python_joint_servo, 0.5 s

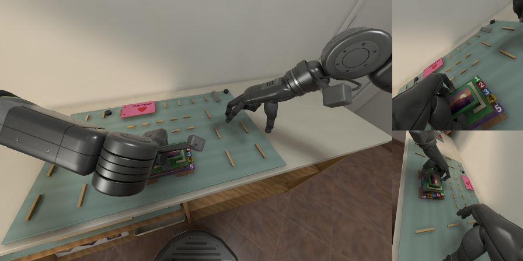R joints 129 58 -98 114 115 -61 -10, 458 -151 147, 0 1 -100, 42 91 1, 96, tips 15 -10 123, 24 104 125, 6 104 125, -10 40 66, -21 39 60. L joints 119 34 -95 142 64 -98 121, 401 88 67, 9 -8 -99, -97 -22 -7, 31, tips 16 -16 108, 16 -79 109, 7 -44 65, -10 -42 57, -22 -41 52. Torso joints 147. Base. Head 0 36. Camera 190 -1 419, 66 0 -75, 0 -100 0
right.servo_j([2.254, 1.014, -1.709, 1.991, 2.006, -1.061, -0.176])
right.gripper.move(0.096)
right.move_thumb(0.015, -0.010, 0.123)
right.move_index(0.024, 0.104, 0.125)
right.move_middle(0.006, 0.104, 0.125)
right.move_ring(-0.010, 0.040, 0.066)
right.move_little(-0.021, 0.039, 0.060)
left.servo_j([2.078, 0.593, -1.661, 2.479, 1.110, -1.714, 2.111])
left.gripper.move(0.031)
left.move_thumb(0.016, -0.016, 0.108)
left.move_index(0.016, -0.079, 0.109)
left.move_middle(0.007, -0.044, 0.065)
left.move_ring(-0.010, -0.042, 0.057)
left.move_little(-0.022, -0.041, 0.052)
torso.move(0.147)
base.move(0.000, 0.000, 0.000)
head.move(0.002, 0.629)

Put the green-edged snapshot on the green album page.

right.move_ring(-0.010, 0.041, 0.066)
left.servo_j([2.061, 0.598, -1.673, 2.484, 1.083, -1.707, 2.119])
left.gripper.move(0.015)
left.move_thumb(0.015, -0.019, 0.108)
left.move_index(0.016, -0.074, 0.107)
left.move_little(-0.021, -0.041, 0.052)
